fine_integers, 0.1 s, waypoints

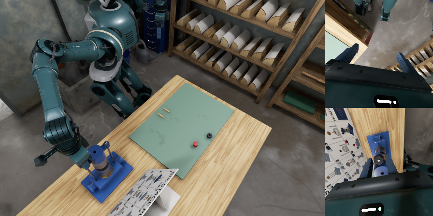R 139 -742 261, 0 0 -100, -88 48 0, 35. L 271 98 273, 0 0 -100, 0 100 0, 110. Base. Camera 443 -971 937, -8 60 -79, 99 16 2
13947,-74235,26113,16045,-26995,6,3491,27129,9751,27269,-1,-31409,1,11000,0,0,0

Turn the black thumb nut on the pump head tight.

13995,-74270,26137,23336,-21047,2,3491,27130,9761,27268,0,-31407,0,11000,-46,-18,1
